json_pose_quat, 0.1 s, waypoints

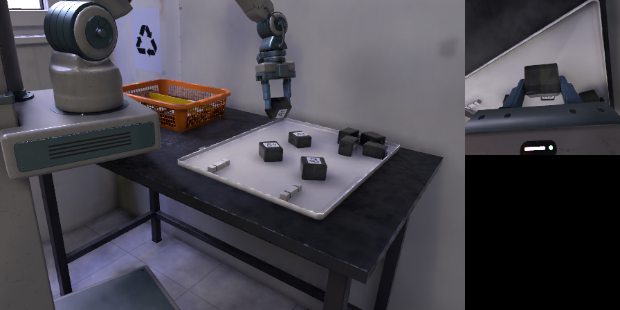R 586 -49 98, -3 -26 -97, 99 -13 0, 58. Base. Camera -158 -853 379, 54 75 -38, 82 -58 3
{"arm": {"position": [0.586, -0.049, 0.098], "rotation": [0.086, 0.747, 0.652, -0.098], "gripper": 0.058}, "base": [0.000, 0.000, 0.000]}

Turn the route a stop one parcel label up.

{"arm": {"position": [0.586, -0.043, 0.060], "rotation": [0.249, 0.657, 0.667, -0.249], "gripper": 0.054}}
